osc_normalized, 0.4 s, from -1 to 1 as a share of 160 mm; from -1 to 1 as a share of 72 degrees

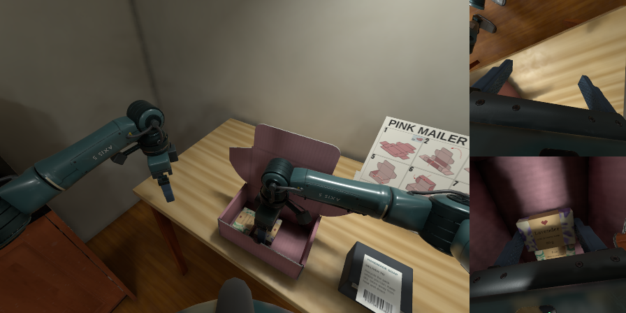R 433 -96 39, -2 0 -100, -86 52 1, 80. L 513 193 142, 1 -1 -100, 94 35 0, 110. Base. Head 0 40. Camera 114 0 573, 76 0 -64, 0 -100 0

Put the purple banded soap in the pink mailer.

[0.001, 0.004, -0.092, 0.006, 0.001, 0.000, -0.66, 0.000, 0.000, 0.000, 0.000, 0.000, 0.000, -1.00, 0.000, 0.000, 0.000, 0.000, 0.000]
